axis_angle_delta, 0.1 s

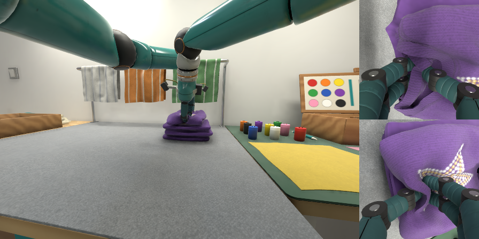R 559 296 863, 40 28 -87, 82 31 48, 0, tips 0 -2 144, 12 12 145, -12 13 146. L 692 355 864, 11 4 -99, -90 -41 -11, 0, tips 0 9 145, 12 -4 146, -12 -3 147. Base. Head 34 8. Camera 165 52 924, 82 56 -14, 57 -82 0

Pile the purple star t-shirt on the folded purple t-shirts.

right position: 0.0 0.0 -0.6; rotation: -0.46 0.87 -0.15 0.4; thumb: 0.0 2.5 -1.7; index: 0.0 -1.9 -0.8; middle: 0.0 -2.3 -1.1
left position: 0.0 0.1 -0.7; rotation: 0.28 0.88 -0.38 0.2; thumb: 0.0 -2.8 -1.7; index: 0.0 2.0 -1.1; middle: 0.0 2.2 -1.2
base: 0.0 0.0 0.0
